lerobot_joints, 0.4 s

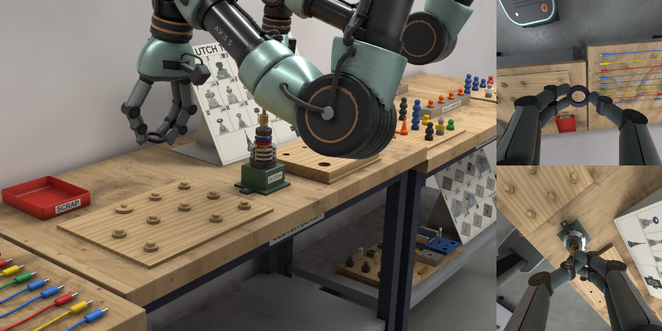R joints 20 -6 88 -6 -102 40, 544 -202 196, 10 -1 -99, 76 -64 8, 0, tips 0 -2 143, 12 0 144, -12 0 144. L joints 2 18 123 17 -111 -95, 437 298 261, 20 3 -98, 23 97 8, 26, tips 0 22 145, 12 -21 146, -12 -21 146. Torso joints 920. Base. Camera -233 1086 567, 51 -80 -33, -84 -54 1
{"right_j1.pos": 20.0, "right_j2.pos": -5.8, "right_j3.pos": 88.3, "right_j4.pos": -6.1, "right_j5.pos": -102.3, "right_j6.pos": 40.2, "right_grip.pos": 0, "right_thumb_x.pos": 0.0, "right_thumb_y.pos": -1.9, "right_thumb_z.pos": 143.0, "right_index_x.pos": 11.5, "right_index_y.pos": 0.1, "right_index_z.pos": 144.3, "right_middle_x.pos": -11.5, "right_middle_y.pos": 0.1, "right_middle_z.pos": 144.0, "left_j1.pos": 1.5, "left_j2.pos": 17.7, "left_j3.pos": 122.9, "left_j4.pos": 16.7, "left_j5.pos": -111.3, "left_j6.pos": -94.6, "left_grip.pos": 21, "left_thumb_x.pos": 0.0, "left_thumb_y.pos": 22.5, "left_thumb_z.pos": 144.7, "left_index_x.pos": 11.5, "left_index_y.pos": -20.9, "left_index_z.pos": 146.4, "left_middle_x.pos": -11.5, "left_middle_y.pos": -20.9, "left_middle_z.pos": 145.9, "t1.pos": 919.9, "forward.pos": 0.0, "left.pos": 0.0, "turn_left.pos": 0.0}

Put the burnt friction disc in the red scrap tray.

{"right_j1.pos": 20.2, "right_j2.pos": -6.2, "right_j3.pos": 88.9, "right_j4.pos": -6.4, "right_j5.pos": -103.2, "right_j6.pos": 40.1, "right_grip.pos": 0, "right_thumb_x.pos": 0.0, "right_thumb_y.pos": 5.1, "right_thumb_z.pos": 138.1, "right_index_x.pos": 11.5, "right_index_y.pos": -3.6, "right_index_z.pos": 141.6, "right_middle_x.pos": -11.5, "right_middle_y.pos": -4.5, "right_middle_z.pos": 141.5, "left_j1.pos": 1.4, "left_j2.pos": 17.8, "left_j3.pos": 123.0, "left_j4.pos": 16.9, "left_j5.pos": -111.1, "left_j6.pos": -94.4, "left_grip.pos": 9, "left_thumb_x.pos": 0.0, "left_thumb_y.pos": 13.2, "left_thumb_z.pos": 141.8, "left_index_x.pos": 11.5, "left_index_y.pos": -13.2, "left_index_z.pos": 144.4, "left_middle_x.pos": -11.5, "left_middle_y.pos": -13.8, "left_middle_z.pos": 143.9, "t1.pos": 920.2, "forward.pos": -0.1, "left.pos": 0.1, "turn_left.pos": 0.0}
